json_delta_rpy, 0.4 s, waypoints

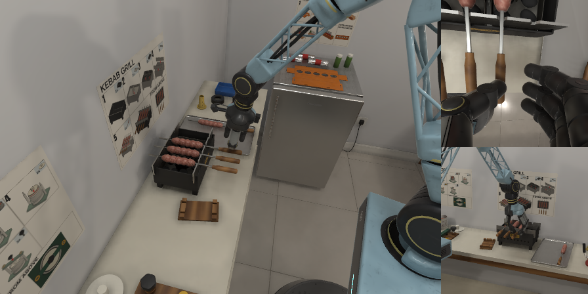R 629 -211 1017, 17 -11 -98, 25 -96 15, 23, tips 0 -24 176, 30 22 178, 0 22 178, -30 22 178. Base. Camera 350 505 1658, 31 -68 -66, -89 -45 4

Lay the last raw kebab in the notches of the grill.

{"arm": {"position": {"x": 25.1, "y": -148.1, "z": -25.4}, "rotation": {"roll": -0.2, "pitch": -20.5, "yaw": -1.5}, "thumb": {"thumb_x": 0.0, "thumb_y": 0.2, "thumb_z": 0.0}, "index": {"index_x": 0.0, "index_y": 0.2, "index_z": -0.1}, "middle": {"middle_x": 0.0, "middle_y": 0.1, "middle_z": 0.0}, "ring": {"ring_x": 0.0, "ring_y": 0.3, "ring_z": 0.0}}, "base": {"forward": -0.2, "left": 0.0, "turn_left": 0.0}}
